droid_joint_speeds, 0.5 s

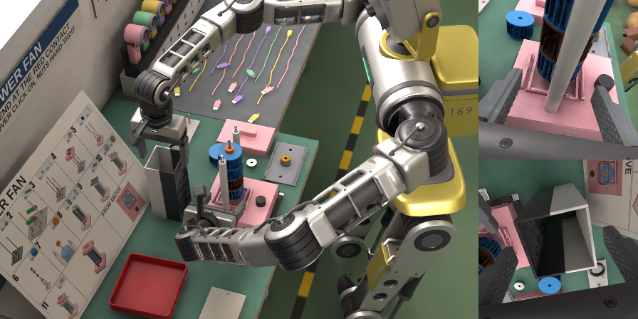R joints 92 3 -98 53 -84 84 -19, 550 -11 187, 0 0 -100, 93 -37 0, 90. L joints 78 32 -119 71 -10 61 -119, 422 56 92, -34 -84 -42, -93 38 0, 73. Torso joints 461. Base. Camera 413 1163 1459, -2 -67 -74, -100 7 -4

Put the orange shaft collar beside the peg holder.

[0.30, 0.26, 0.14, 0.79, 0.14, 0.19, 0.55, 0.18, 0.21, 0.00, -0.03, 0.36, 0.03, -0.25, 0.19, 0.34, 0.001, 0.000, 0.000, 0.000]
